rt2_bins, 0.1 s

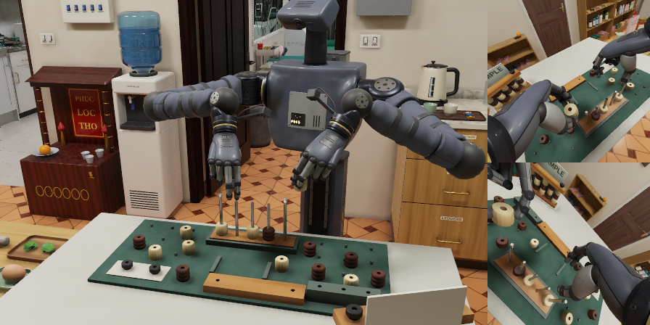R 558 -45 175, 0 0 -100, 89 46 0, 48, tips 15 15 124, 24 78 125, 6 78 126, -10 40 66, -21 40 59. L 499 110 203, -3 -41 -91, -100 6 0, 25, tips 15 -27 124, 24 -66 125, 6 -67 125, -10 -41 58, -22 -41 52. Base. Camera 1492 432 630, -85 -40 -35, -43 90 -2

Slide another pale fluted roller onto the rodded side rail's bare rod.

0 138 114 124 128 128 121 128 128 128 128 128 128 128 128 128 128 128 128 128 128 128 128 130 123 124 128 128 133 228 128 128 128 128 128 128 128 128 128 128 128 128 128 128 128 128 128 128
